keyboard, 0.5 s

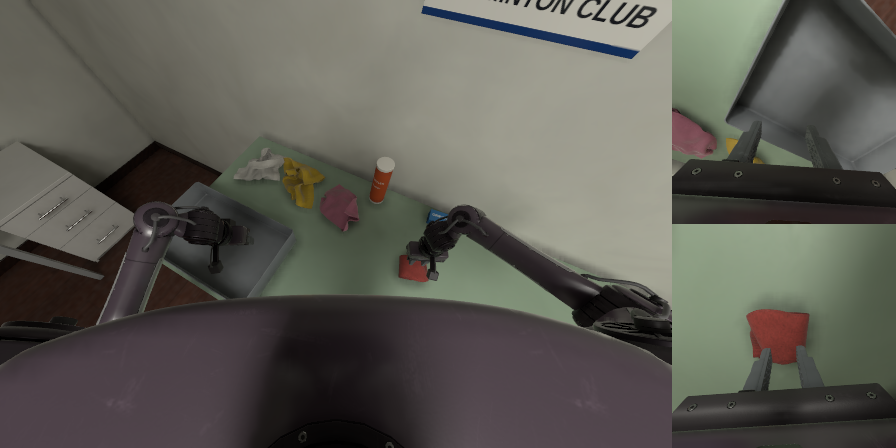R 280 743 245, 3 100 0, -100 3 8, 30. L -298 643 279, 0 97 26, -100 0 0, 55. Base. Head 0 62. Camera 854, 0 88 47, 100 0 0

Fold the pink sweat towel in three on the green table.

R> d2 s1 L> d2 r1 B 7 28 -4.6
